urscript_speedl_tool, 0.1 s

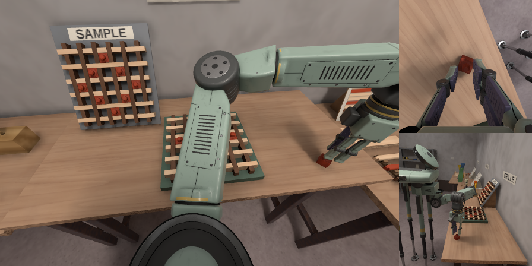R 391 353 260, 0 100 0, -39 0 -92, 27. Base. Head -7 47. Camera 415, 0 73 68, 100 0 0

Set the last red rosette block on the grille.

speedl(in_tool([0.001, 0.001, 0.039, 0.00, 0.00, 0.00]), a=5)
rq_move(198)
set_base([0.000, 0.000, 0.00])
set_head([0.00, 0.00])
